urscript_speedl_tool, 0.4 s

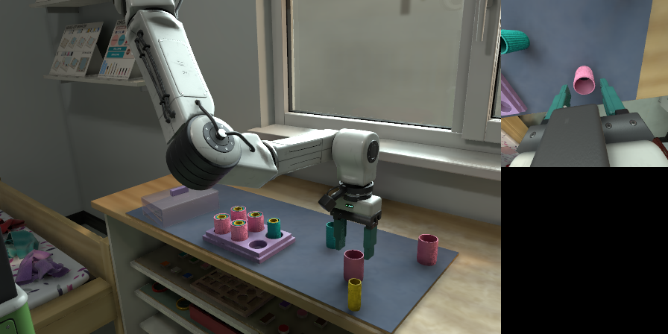R 203 463 824, 0 100 0, 74 0 -67, 58. Base. Camera 549, -2 31 95, 100 5 0

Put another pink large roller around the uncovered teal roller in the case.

speedl(in_tool([0.000, 0.000, 0.052, 0.00, 0.00, 0.01]), a=5)
rq_move(141)
set_base([0.000, 0.000, 0.000])
